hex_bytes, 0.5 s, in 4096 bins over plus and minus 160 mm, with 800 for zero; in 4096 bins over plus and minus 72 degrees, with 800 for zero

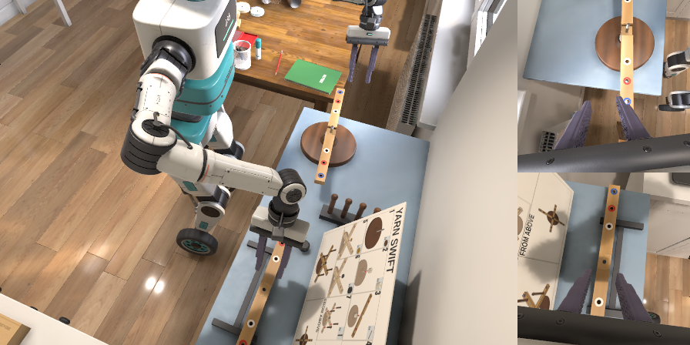R 35 898 346, -14 93 -35, -93 0 37, 47. L 351 836 998, -3 93 -36, -99 1 10, 48. Base. Camera 1810, 1 81 58, 100 -1 0

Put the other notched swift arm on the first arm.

73F7F6A15800800800A1F800800800800800800A0B800800800
